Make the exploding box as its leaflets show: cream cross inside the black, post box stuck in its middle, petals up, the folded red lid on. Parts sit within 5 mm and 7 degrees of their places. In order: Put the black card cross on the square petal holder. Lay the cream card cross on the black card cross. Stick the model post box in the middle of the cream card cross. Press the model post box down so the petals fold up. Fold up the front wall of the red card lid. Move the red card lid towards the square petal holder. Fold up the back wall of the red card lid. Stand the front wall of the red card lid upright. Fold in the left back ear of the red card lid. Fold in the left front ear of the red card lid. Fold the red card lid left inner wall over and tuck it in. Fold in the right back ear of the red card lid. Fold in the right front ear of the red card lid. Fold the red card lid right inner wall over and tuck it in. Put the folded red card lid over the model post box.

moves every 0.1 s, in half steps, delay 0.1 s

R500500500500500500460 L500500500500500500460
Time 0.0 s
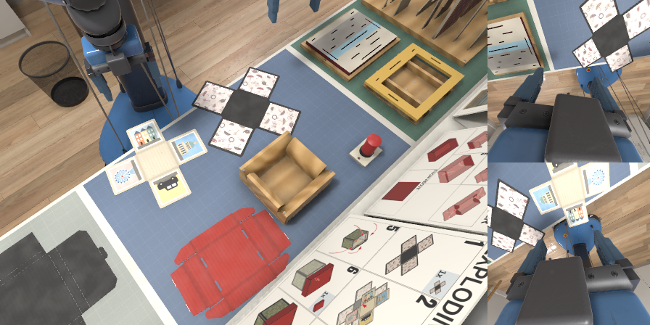C563 R437623360500600500406500465094e373578406 L523617409500600500406500465094e461583453

R485506513500492500460 L475506490500494500460
R462516536500480500460 L435516472500486500460
R446522549500472500500 L410524462500482500460
R439524552500470500460 L403524462500480500460
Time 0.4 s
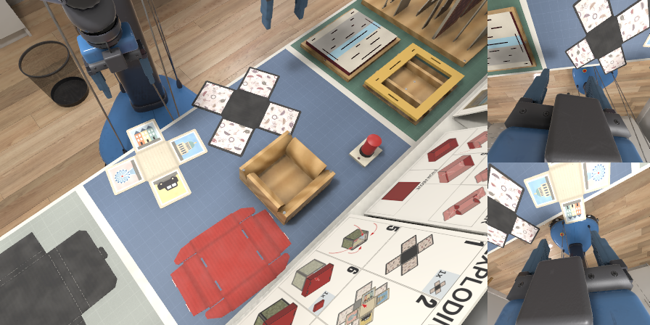C563 R430626366500600500412500453068e365582412 L512620404500600500410500457058e455584455

R439524552500470500460 L404524460500480500460
R442524551500470500460 L407526460499480502460
R446524549500470500460 L407526460499480502470
R446524549502470501500 L407526460499480502500
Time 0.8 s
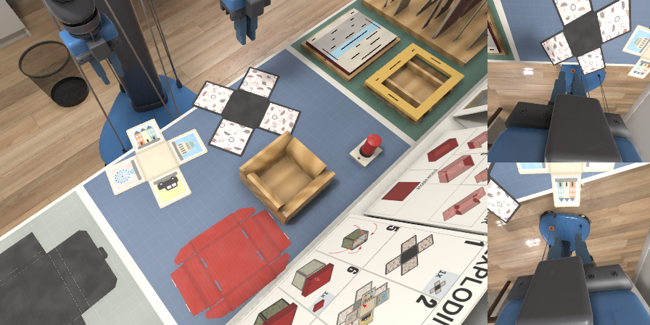C563 R417631378500600499425500434011e351585422 L491625395500600501417501444001e448585460

R460518538502478501500 L407526460499480502500
R482508516 L405526459499480502500
L405526459499480502500
L407528460500480500500
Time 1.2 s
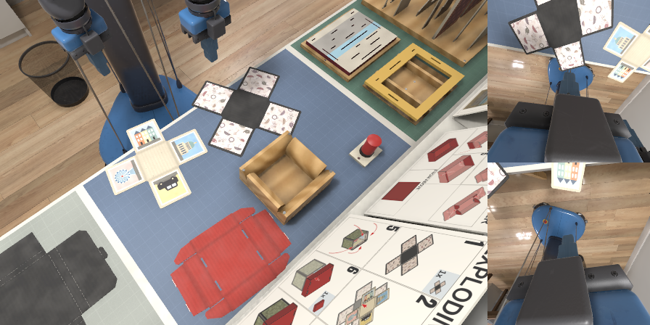C563 R412634383500600500432500427000e345585426 L470631387500600500427501432000e446585461

L432520470499484502500
R500500500 L470508487
hold
hold
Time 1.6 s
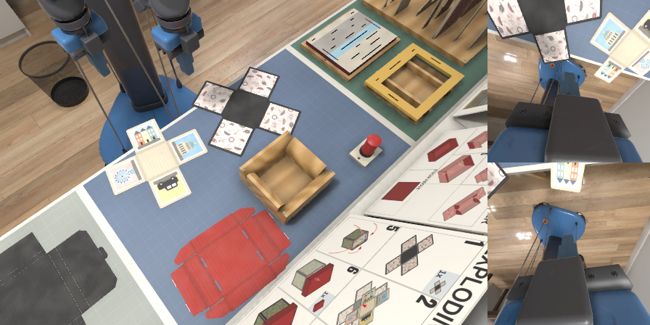C563 R412634382500600500431500427000e345585426 L461634383500600500432500427000e446585460

hold
B502501503
B507503510
B514506519
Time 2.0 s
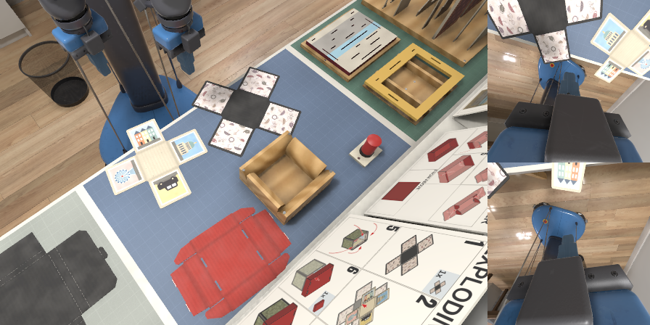C563 R413634382500600500432500426000e347585424 L463634383500600500433500426000e447585460

L503502497 B521509528
B526512535
B531514541
B534516546
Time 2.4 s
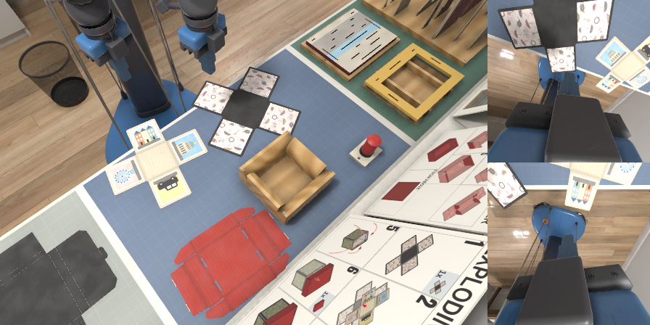C563 R431634376500600500440500420000e360585412 L480634383500600500441500420000e455585458

B535517549
B535517549
B534516547
B531514543
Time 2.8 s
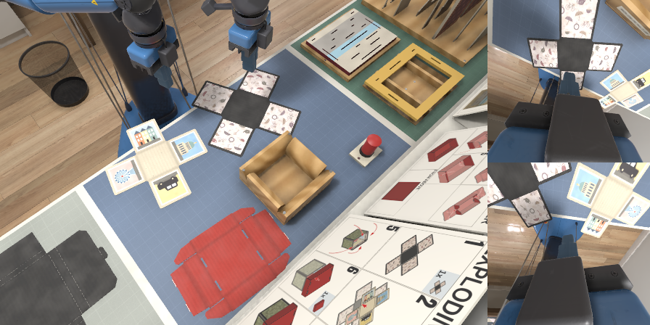C563 R456634372500600500453500412000e380585397 L504634385500600500453500412000e468585456

B527512538
B522510531
B516507522
B509504513
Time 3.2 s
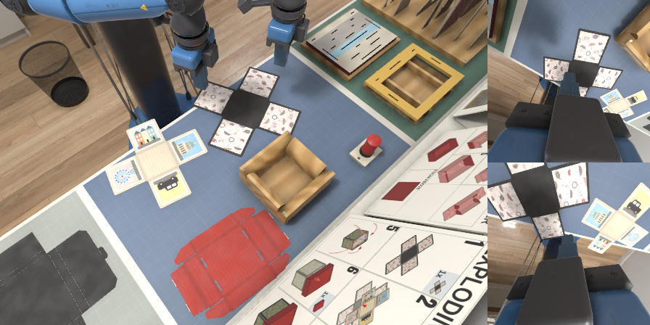C563 R473634371499600500461500408000e395585388 L519634389499600500462500408000e476585457

hold
hold
hold
hold
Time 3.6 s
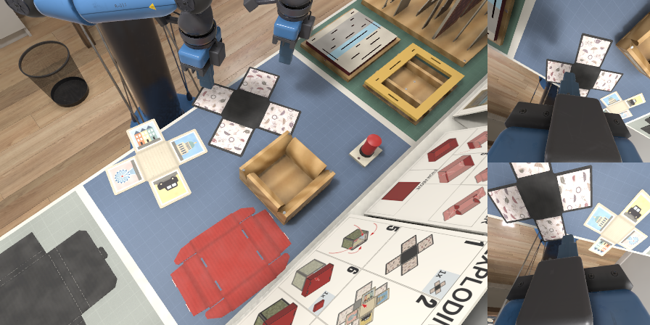C563 R473634372500600500462500407000e396585388 L519634390500600500463500407000e477585457

hold
hold
hold
hold
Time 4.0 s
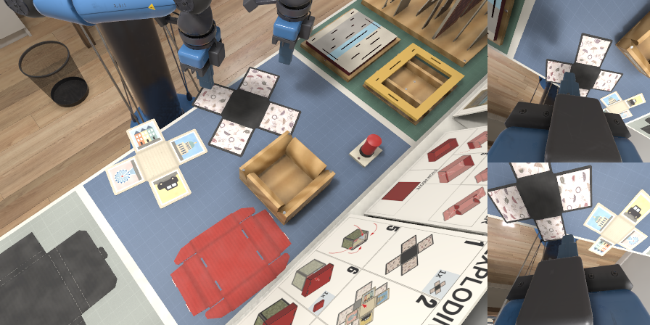C563 R474634372500600500462500407000e396585388 L520634390500600500463500407000e477585457

hold
E499500
E487498
E463495
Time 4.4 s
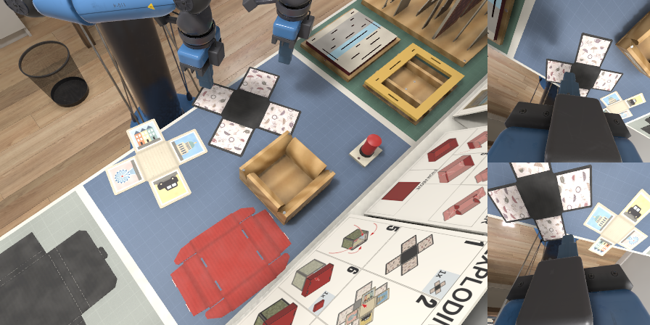C563 R473634372500600500462500407000e396585388 L519634390500600500463500407000e477585457

E439492
E432491
E447493
hold
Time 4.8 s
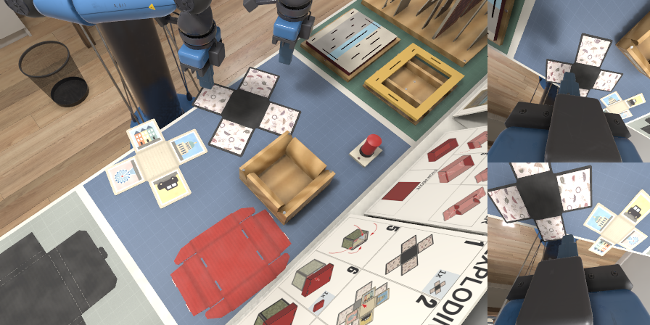C563 R473634372500600500462500407000e396585388 L519634390500600500463500407000e477585457

hold
hold
hold
hold
hold
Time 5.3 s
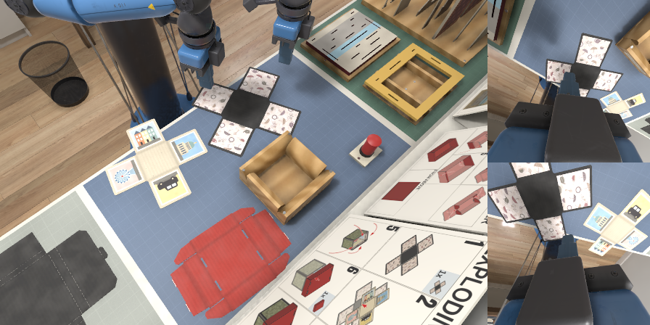C563 R473634372500600500462500407000e396585388 L519634390500600500463500407000e477585457

hold
R500504500 L500504500
R500518500e500518500 L500518500e500518500
R500532500e500536500 L500532500e500536500
R500544500e500544500 L500544500e500544500
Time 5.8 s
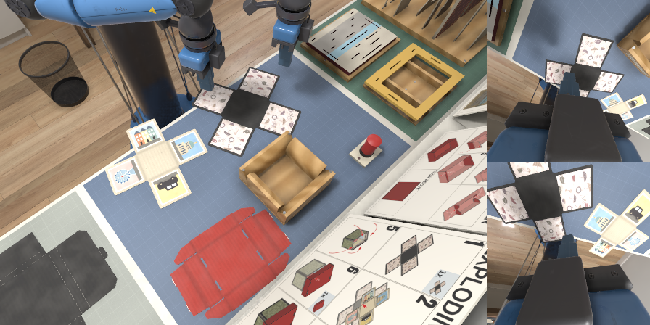C563 R473638372500600500462500407000e396589388 L519638390500600500463500407000e477589457

R500552500e499542501 L500552500e499542501
R500548500e499542501 L500548500e499542501
R500542500e500542500 L500542500e500542500
R500542500e500542500 L500540500e500542500
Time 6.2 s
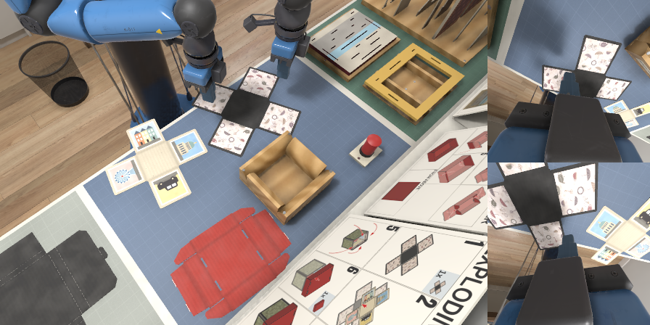C563 R473649372500600500462500407000e396599388 L519649390500600500463500407000e477598457

R500542500e500542500 L500540500e500542500
R500540500e500542500 L500540500e500542500
R500540500e500542500 L500540500e500542500
R500534500e500542500 L500534500e500542500
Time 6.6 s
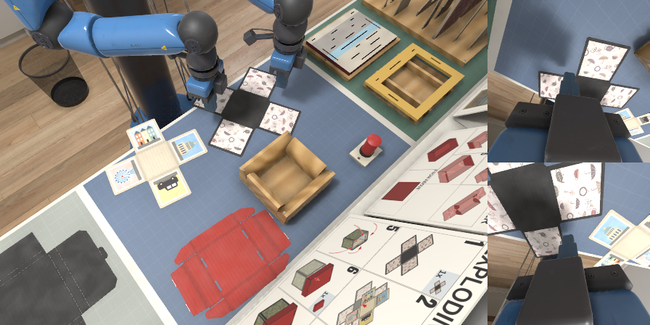C563 R473658372500600500462500407000e396608388 L519658390500600500463500407000e477608457

R500520500e500534500 L500522500e501534499
hold
hold
hold
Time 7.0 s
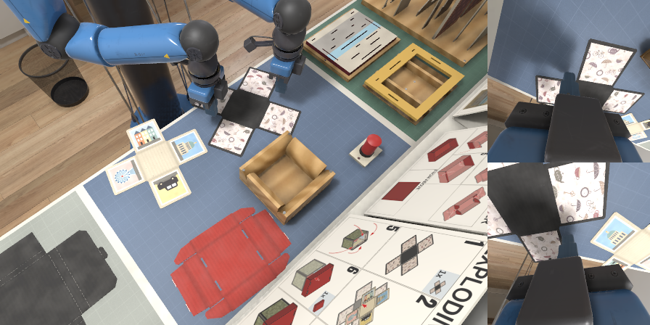C563 R474660372500600500462500407000e396612388 L520661390500600500463500407000e477612457

R499502501
hold
L497502500
R497504500 L496504499500502500500
R494506500500502500500 L497504497
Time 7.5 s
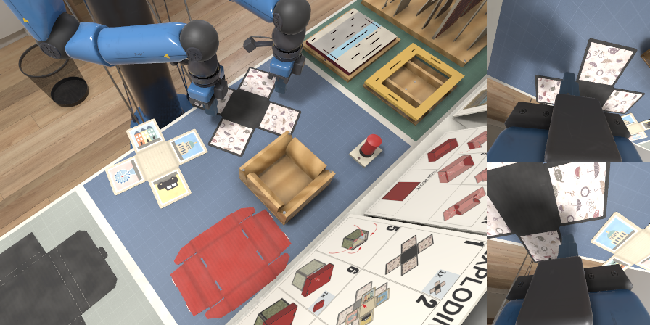C563 R473661372500600500462500407000e396612388 L519661390500600500462500407000e477612457

hold
L499500499
hold
hold
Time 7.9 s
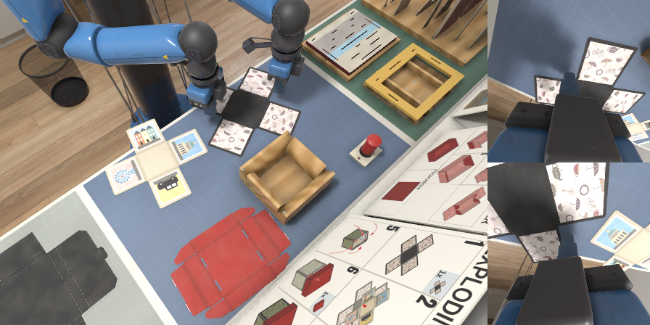C563 R473661372500600500461500408000e395612388 L519661389500600500462500408000e477612457

R500502500 L500502500
R500506500 L500506500
R500510500 L500508500
R500510500 L500510500
R499510499 L500510500
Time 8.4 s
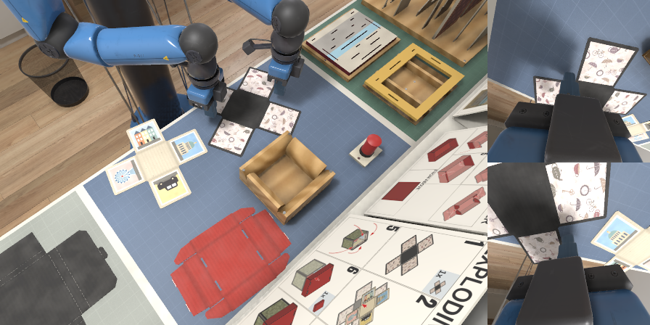C563 R473663372500600500461500408000e395612388 L519663389500600500462500408000e477612457

R497510500 L500510500
R499510501 L500510500
R500510500 L500510500
R500510500 L500510500
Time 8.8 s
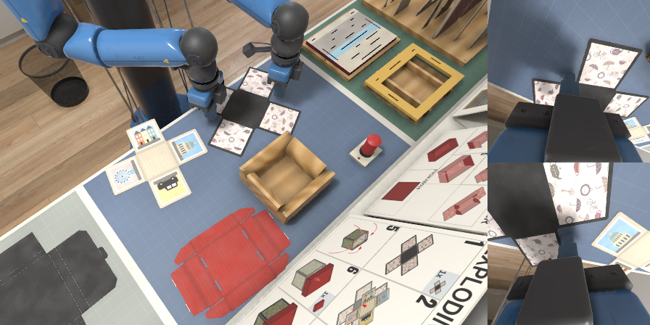C563 R473665372500600500461500408000e395612388 L519665389500600500462500408000e477612457

R500510500 L500510500
R500510500 L500510500
R500508500 L500508500
R500508500 L500508500
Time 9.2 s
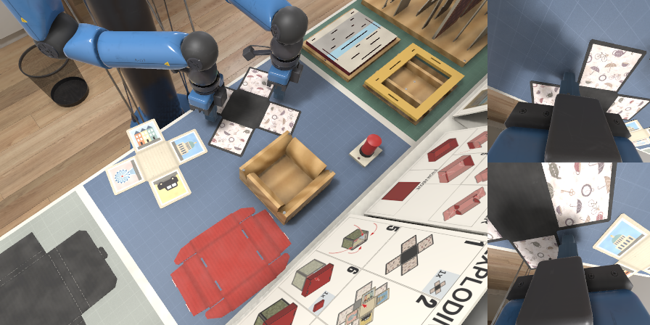C563 R473668372500600500461500408000e395612388 L519668389500600500462500408000e476612457

R500510500 L500510500
R500512500 L499510501
R500500500 L500500500
hold
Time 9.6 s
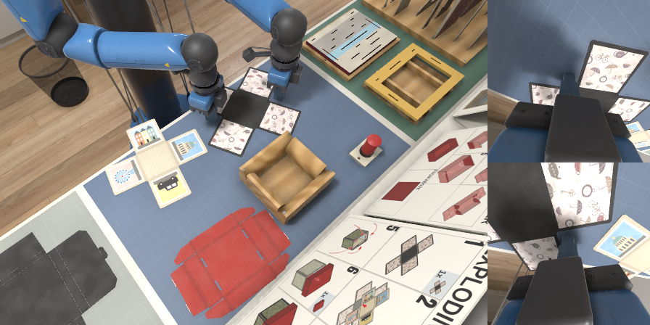C563 R473668372500600500461500408000e395612388 L519668389500600499462500408000e476612457

hold
hold
hold
hold
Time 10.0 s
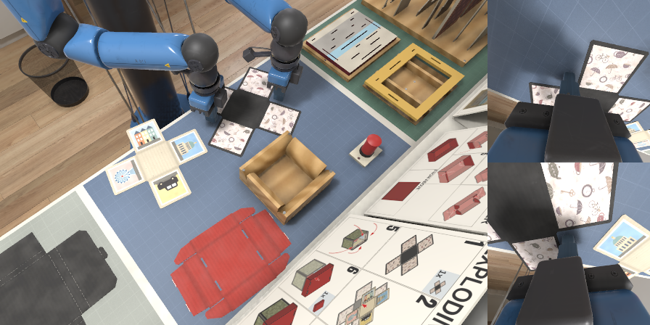C563 R473668372500600500461500408000e395612388 L519668389500600500462500408000e476612457

R507500504 L493500499
R513500506 L486500495
R517502507 L483502493
R517502507 L484502494501502499500
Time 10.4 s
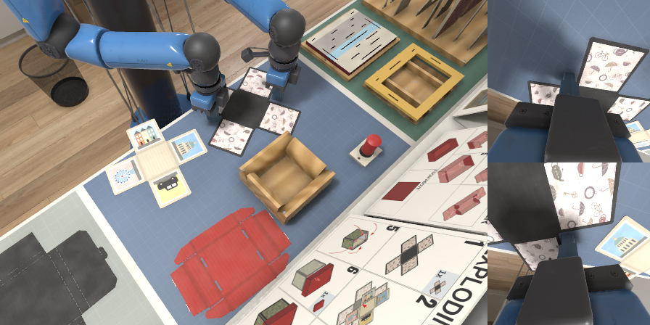C563 R474668373500600500461500408000e397612388 L517668389500600500462500408000e476612457

L490502496
R504502501
hold
hold
R504492501504498493500 L497490497496500507500
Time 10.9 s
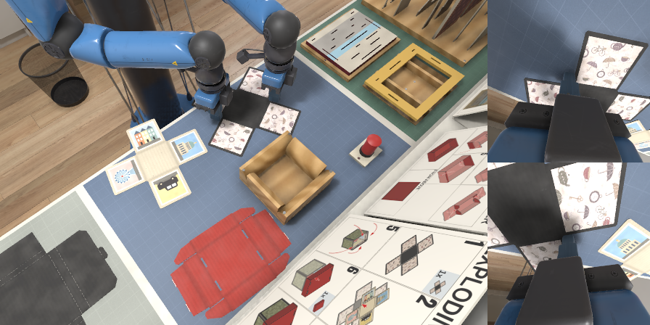C563 R476668373499600500461500408000e398612388 L516668388501600501461501408000e476612457

R504476501506498487500 L497476497494500513500
R504454501507500480500 L496456496491500519500
R504438501507500477500 L494440498490500523500
R504428501506500484500 L496430499494500516500
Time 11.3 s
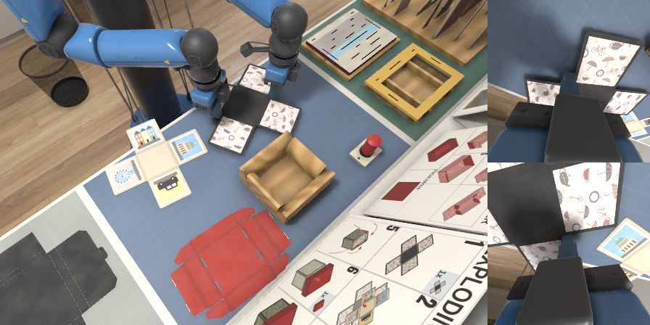C563 R476662373509599504462507408000e392612389 L516661388491600496461493408000e477612456

R506428502 L497430500
R506444500 L499446499
R506464500 L498466496
R507482495501502499500 L501482490
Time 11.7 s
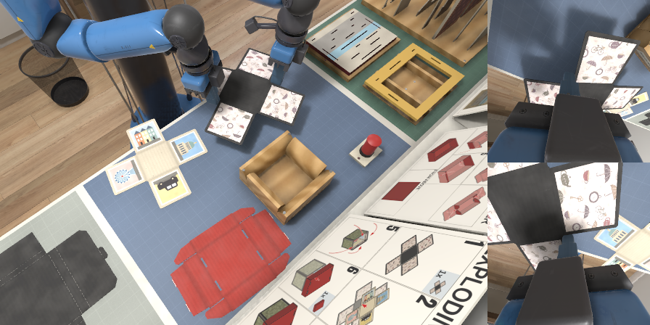C563 R476649373513599506463510408000e393612389 L516649388487599495462490408000e479612454

R511492488500504497500 L503492481499504501500
R516496476500508497500 L509498465499508501500
R520498465501512499500 L518500446500510503500
R528498450501516499500 L526500425500514503500
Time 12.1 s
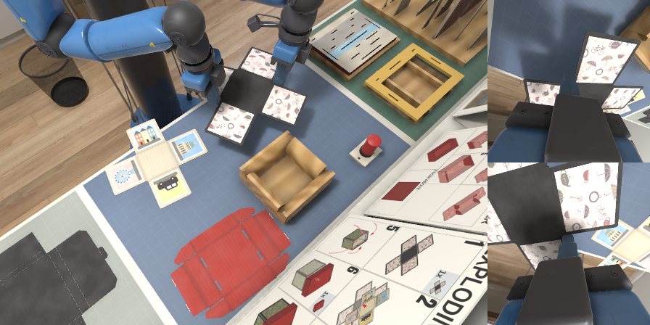C563 R477647369514599505459510410000e397612387 L518647383487599495458490410000e483611447

R536498438500518497500 L533500412499518501500
R537498434500518497500 L534500404499520501500
R537498434499520499500 L534498402500520500500
R537496434500520500500 L532498403499520499500
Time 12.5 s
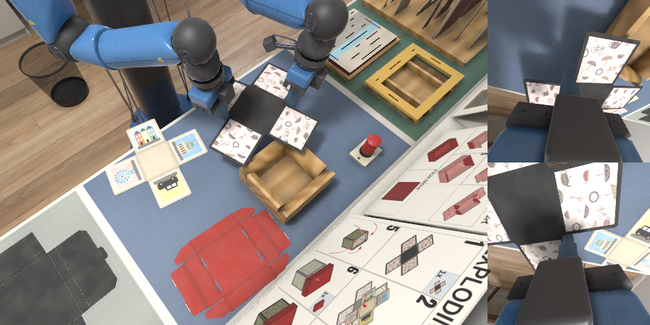C563 R484648356513599504447510416000e406611383 L525647364486599498446490416000e494605429

R537496434500520500500 L532498406499520499500
R538496432497520500500 L531498405499520499500
R540498434497520500500 L531498405499520499500
R537496437500520500500 L528498410499518499500
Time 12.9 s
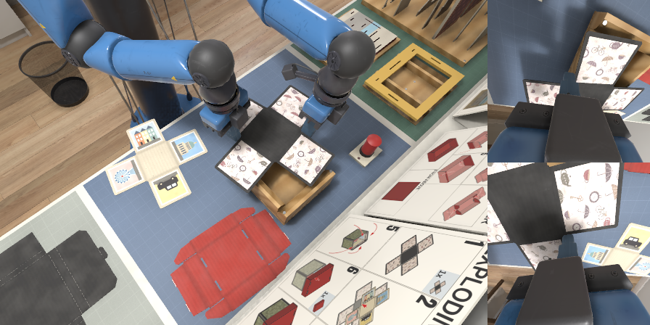C563 R491647342511599501435508425000e417608376 L533647343488599500434492425000e503592410

R535496443499518499500 L526498416499516499500
R530500451499514499500 L520502429499514499500
R523508462499512499500 L514508448499512499500
R516512476 L507512471499508499500
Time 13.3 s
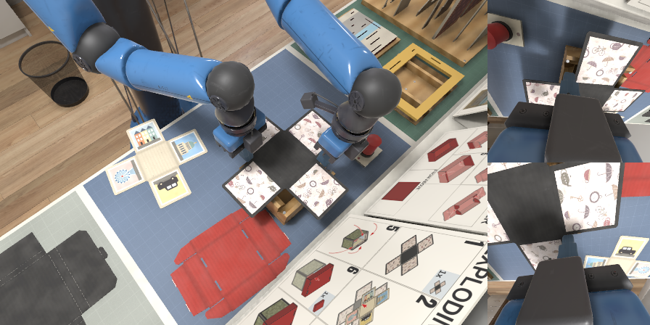C563 R497648330510600500426507433000e424605370 L539648326489599501426493434000e509573394

R508514491499502499500 L499514489
R504508498 L496512499
hold
hold
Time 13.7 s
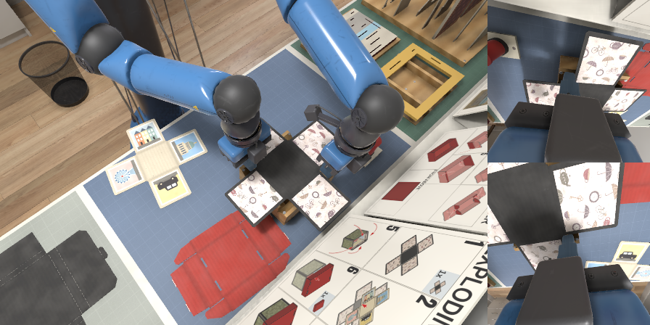C563 R498651328509600500425507435000e425605370 L540651324490600501424493435000e510569391

R504500498 L496502502500500500500
R504504498500500503500 L496506502500498494500
R504508498501500508500 L496512502499498492500
R506508500501500511500 L496512502498500490500
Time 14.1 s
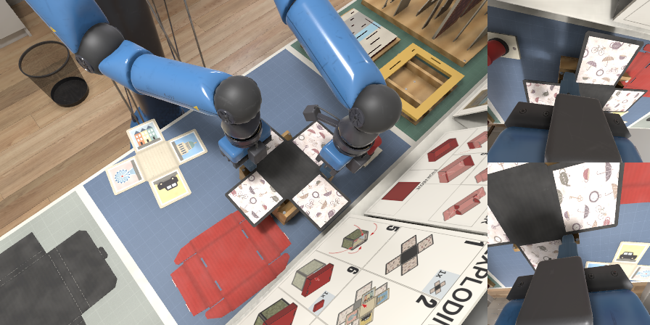C563 R498652328507600500425505435000e426604369 L540651324494600501424496435000e509573393

R504506501499500510500 L496508502498500490500
R503502500499500504500 L496504502500500494500
R503500500500500500500 L497502500501500499500
R493500499500500500500 L506502500
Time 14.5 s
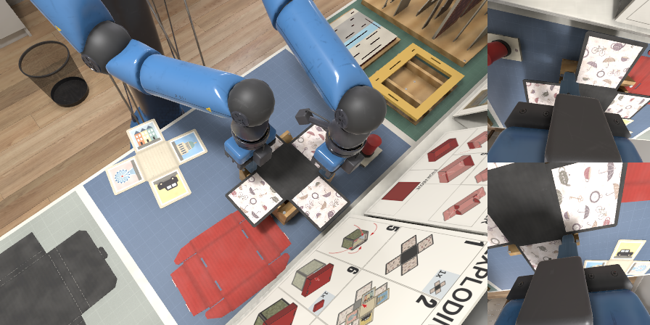C563 R498653328500600500425500434000e429603368 L540653324500600500424500435000e506576394

R483496501 L515498498500500500500
R486480501 L517480499
R493466502 L509466502
R497472500 L502474504
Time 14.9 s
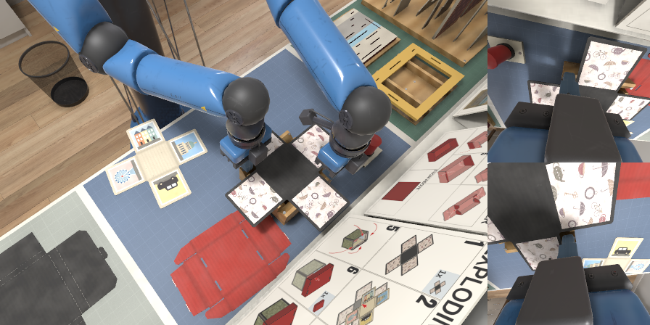C563 R496650329500600500425500434000e427603369 L543650324500600500424500435000e507575394

hold
hold
hold
hold
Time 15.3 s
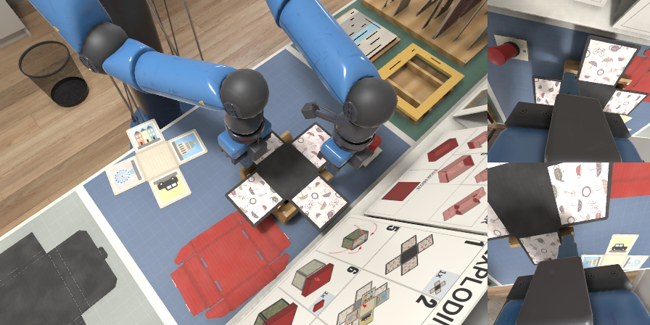C563 R495648329500600500425500434000e427603369 L543648324500600500424500435000e507576395

hold
R468494515499504499540 L525490517497500497540
R432490528497506497540 L549484535494500495540
R413494535497508497540 L564486551494500495540
